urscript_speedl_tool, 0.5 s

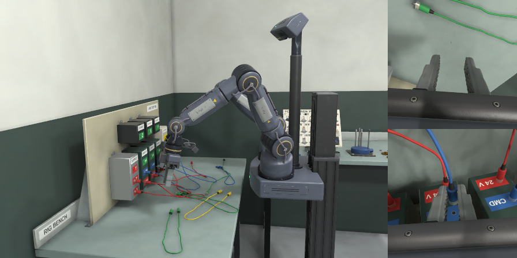R -169 448 1592, -38 92 -12, -19 -20 -96, 13. L -113 411 1216, -21 98 -5, 23 0 -97, 34. Base. Camera 574, 0 16 99, 100 2 0

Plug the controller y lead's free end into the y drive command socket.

speedl(in_tool([-0.048, -0.003, 0.014, -0.01, 0.00, 0.01]), a=5) # right
rq_move(255) # right
speedl(in_tool([0.000, 0.000, 0.000, 0.00, 0.00, 0.00]), a=5) # left
rq_move(176) # left
set_base([0.000, 0.000, 0.000])
